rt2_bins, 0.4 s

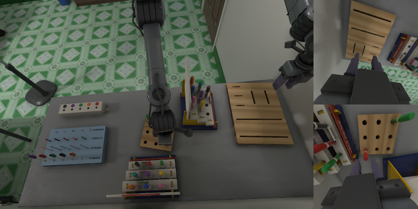R 417 -229 144, 0 0 -100, -100 6 0, 32. L 260 250 253, 0 0 -100, 0 -100 0, 39. Base. Camera 617 -210 838, -47 -7 -88, 3 99 -10

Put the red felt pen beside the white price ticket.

0 128 127 127 128 128 128 168 128 128 128 128 128 128 149 128 128 128
